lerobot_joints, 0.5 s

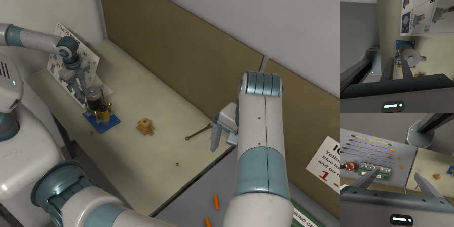R joints -7 122 26 114 -54 91 -146, 424 -428 537, 0 0 -100, 0 100 0, 128. L joints 83 74 -95 129 81 -82 -28, 435 388 201, 0 0 -100, 99 11 0, 24. Torso joints 879. Base. Camera 11 -585 1202, 47 45 -76, 69 -72 1
{"right_j1.pos": -6.6, "right_j2.pos": 122.2, "right_j3.pos": 25.8, "right_j4.pos": 114.2, "right_j5.pos": -53.7, "right_j6.pos": 91.2, "right_j7.pos": -146.1, "right_grip.pos": 100, "left_j1.pos": 82.7, "left_j2.pos": 74.3, "left_j3.pos": -95.0, "left_j4.pos": 128.8, "left_j5.pos": 80.8, "left_j6.pos": -81.7, "left_j7.pos": -28.2, "left_grip.pos": 19, "t1.pos": 879.1, "forward.pos": 0.0, "left.pos": 0.0, "turn_left.pos": 0.0}

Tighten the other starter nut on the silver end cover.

{"right_j1.pos": -6.6, "right_j2.pos": 122.2, "right_j3.pos": 25.8, "right_j4.pos": 114.3, "right_j5.pos": -53.8, "right_j6.pos": 91.1, "right_j7.pos": -146.0, "right_grip.pos": 100, "left_j1.pos": 80.6, "left_j2.pos": 74.3, "left_j3.pos": -92.8, "left_j4.pos": 128.7, "left_j5.pos": 80.4, "left_j6.pos": -82.3, "left_j7.pos": 46.7, "left_grip.pos": 19, "t1.pos": 880.2, "forward.pos": 0.0, "left.pos": -0.1, "turn_left.pos": 0.0}
